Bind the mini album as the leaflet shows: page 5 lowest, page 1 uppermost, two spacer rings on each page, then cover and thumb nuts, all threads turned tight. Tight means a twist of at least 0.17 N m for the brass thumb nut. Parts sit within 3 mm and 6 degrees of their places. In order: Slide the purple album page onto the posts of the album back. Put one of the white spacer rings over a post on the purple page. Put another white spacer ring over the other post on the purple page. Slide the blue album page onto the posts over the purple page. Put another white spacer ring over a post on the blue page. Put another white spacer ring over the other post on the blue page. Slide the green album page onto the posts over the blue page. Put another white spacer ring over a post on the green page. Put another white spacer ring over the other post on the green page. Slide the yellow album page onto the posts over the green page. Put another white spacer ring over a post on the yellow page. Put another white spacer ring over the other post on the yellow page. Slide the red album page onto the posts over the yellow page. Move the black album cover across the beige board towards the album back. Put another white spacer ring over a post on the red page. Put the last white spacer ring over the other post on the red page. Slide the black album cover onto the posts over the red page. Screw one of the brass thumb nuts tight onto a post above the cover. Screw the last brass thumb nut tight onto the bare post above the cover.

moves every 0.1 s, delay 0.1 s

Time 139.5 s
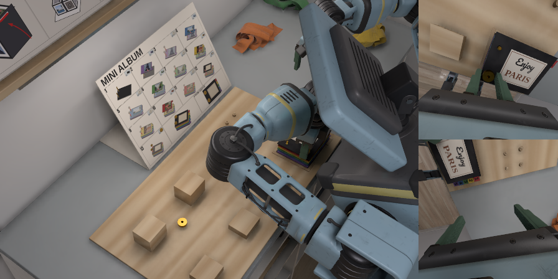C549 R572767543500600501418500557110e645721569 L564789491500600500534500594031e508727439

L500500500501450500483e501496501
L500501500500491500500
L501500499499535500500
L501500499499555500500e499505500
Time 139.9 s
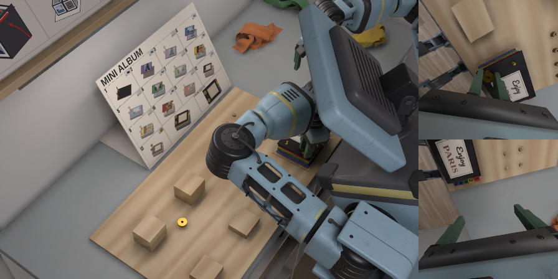C549 R572767543500600501418500557110e645721569 L564789491500600500479500598023e508726439

L501500499499559500500
L501500499498559500500
L501500499498559500500e500505501
L501501499498559500500
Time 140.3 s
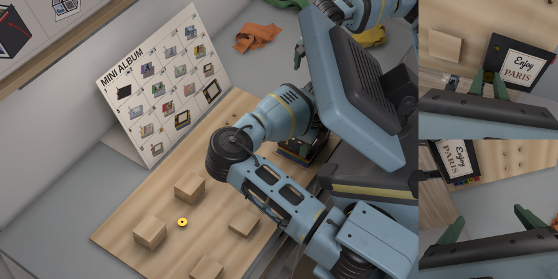C549 R572767543500600501418500557110e645721569 L564789491500600501559500580022e507728439

L501500499498559501500
L500500499498559501500e501502501
L500501499498559500500
L500501499498559500500
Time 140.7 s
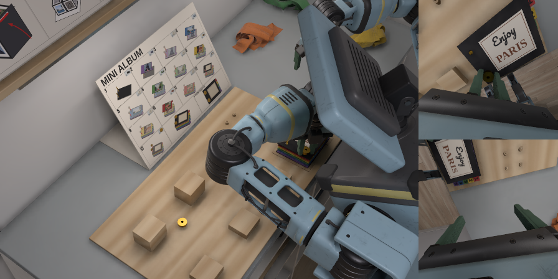C549 R572767543500600501418500557110e645722569 L564789491500600500600500504022e507730439

L501500500499559500500
L501500500499558501500e501500501
L501500500499558501500
L501500500499559500500
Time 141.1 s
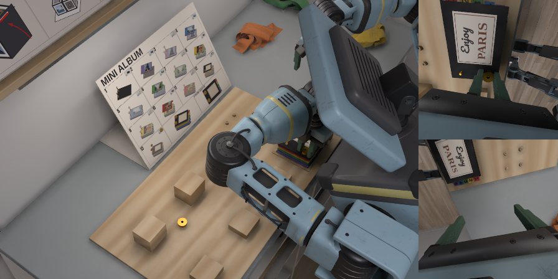C549 R572767543500600501418500557110e645721569 L564789491500600500566500425022e507732439

L501500500499559500500
L501500500499558500500
L501500500498559500500e501500501
L501500500498559501500
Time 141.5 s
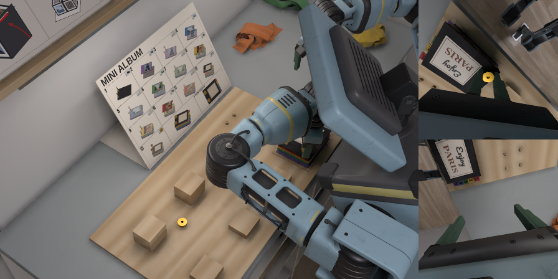C549 R572767543500600501418500557110e645721569 L564789491500600501483501401022e507734439

L501500500499558501500
L500501500499559500500
L500501500498559500500
L501500500498558501500
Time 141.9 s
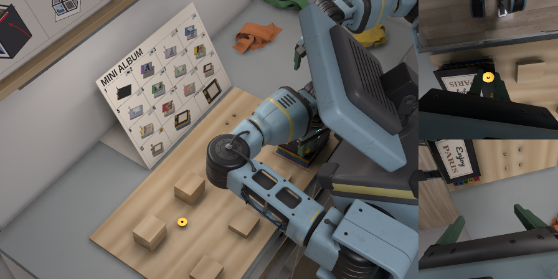C549 R572767543500600501418500557110e645721569 L564789491500600501413500452022e507735439

L501500500499558501500e502499502
L501500500499559500500
L501500500499555500500
L500500500500497500500
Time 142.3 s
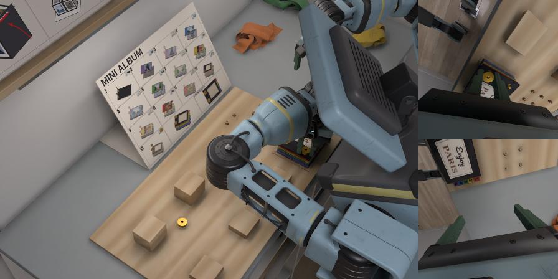C549 R572767543500600501418500557110e645721569 L564789491500600500407500537022e507735439

hold
hold
L500500500500499500500
hold
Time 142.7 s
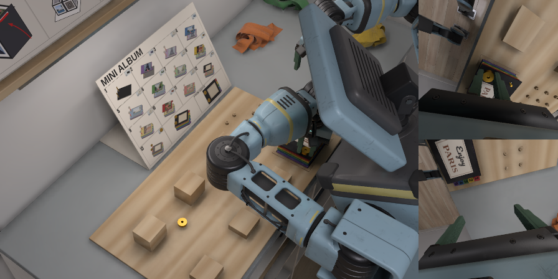C549 R572767543500600501418500557110e645721569 L564789491500600500406500535022e507736439

L500500500500500500500
L500500500500508500500
L500500500500519500500e499497499
L501500500500518500500
hold
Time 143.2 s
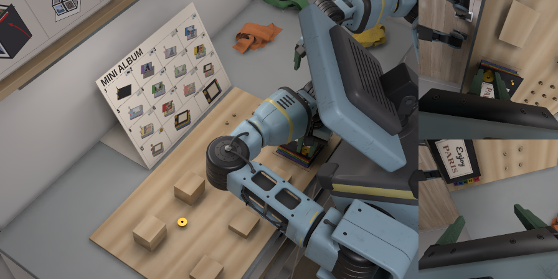C549 R572767543500600501418500557110e645721569 L563789491500600500414500551023e507735439

L501500500500503500500
hold
L500500499500501500514
L500500499500500500500
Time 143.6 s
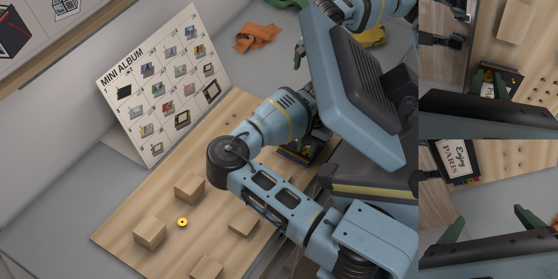C549 R572767543500600501418500557110e645721569 L564789491500600500415500553025e507735439

L500500500500497500500
hold
hold
L500492500
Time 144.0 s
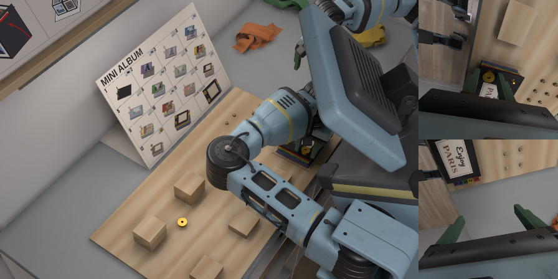C549 R572767543500600501418500557110e645721569 L564789491500600500414500551037e507736439

L499485500500498500500
L495485498500492500500
L490488494500485500500
L481491489500474500500
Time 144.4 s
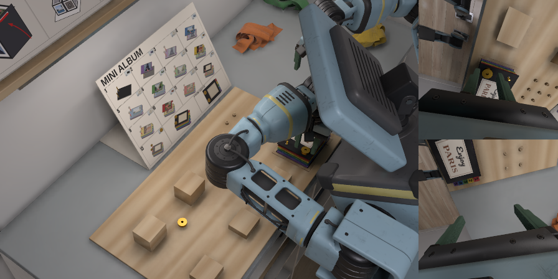C549 R573767543500600501418500557110e645721569 L562784490500600500410500543037e506733438

L475495485500465500500e483493478
L472498483501460500500
L471499483501457500500
L470500483500457500500
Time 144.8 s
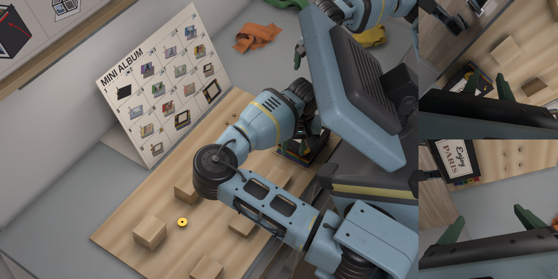C549 R572767543500600500418500557110e645721569 L551782483500600501400500490037e500731429

L470500482500457500500e484496470
L470500482500457500500e486495470
L471500483500457500500e487498470
L471500483500457500500e489500471
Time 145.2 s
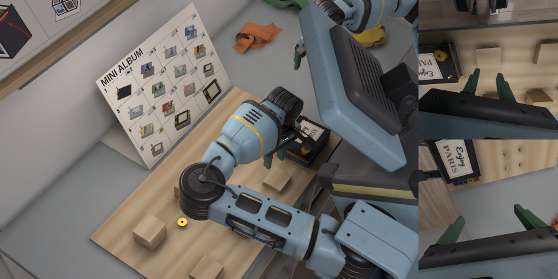C549 R572767543500600501418500557110e645721569 L537782474500600500433500425037e491730412

L470500482500457500500e490498469
L470500482501457500500e492497469
L471500483501457501500e493497470
L471500483500457500500
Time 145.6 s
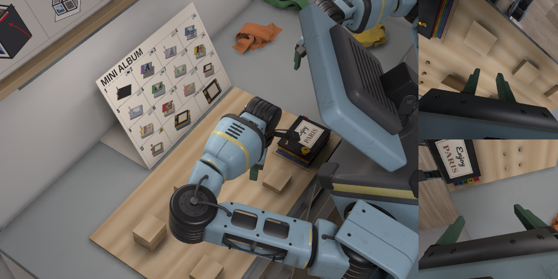C549 R572767543500600500418500557110e645721569 L524782466500600500493500400037e488729398

L471500483500457500500
L470500483500456500500
L470500482500457500500e498498471
L470500482500457501500e499496471
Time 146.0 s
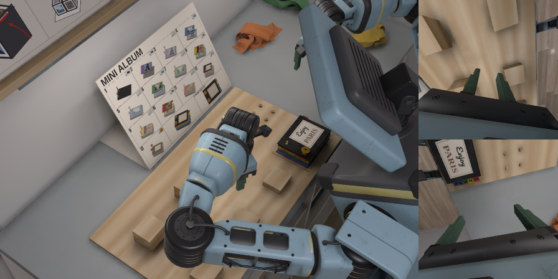C549 R572767543500600500418500557110e645721569 L513782459501600500550500413037e487730388

L470500483500457501500e500499474
L470500483501457501500e501500475
L471500483501457500500e502499477
L471500483500457500500
